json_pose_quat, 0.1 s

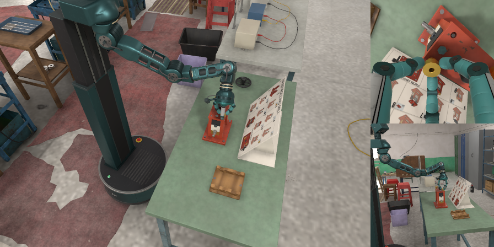R 646 92 207, 0 0 -100, -28 96 0, 27, tips 0 -23 152, 19 11 152, -19 11 152. Base. Camera 958 -838 1233, -33 57 -75, 88 48 -2
{"arm": {"position": [0.646, 0.092, 0.207], "rotation": [0.000, 0.140, -0.990, -0.001], "gripper": 0.027, "thumb": [0.000, -0.023, 0.152], "index": [0.019, 0.011, 0.152], "middle": [-0.019, 0.011, 0.152]}, "base": [0.000, 0.000, 0.000]}

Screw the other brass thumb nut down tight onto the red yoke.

{"arm": {"rotation": [0.001, 0.371, -0.929, -0.001], "gripper": 0.029, "thumb": [0.000, -0.024, 0.151], "index": [0.020, 0.011, 0.152], "middle": [-0.020, 0.012, 0.151]}}
